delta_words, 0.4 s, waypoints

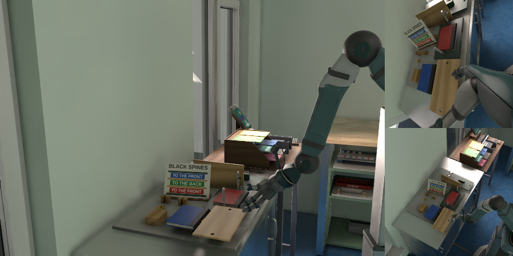R 152 514 1219, -94 30 -18, 11 74 67, 96, tips 16 -25 115, 21 119 116, 4 119 117. Base. Camera 667, 0 22 97, 100 2 0

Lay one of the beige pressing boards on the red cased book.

R left 10 down 4 away 5 tipaway 12 ccw 12 tipright 6t500500500i500500500m500500499 B500500500
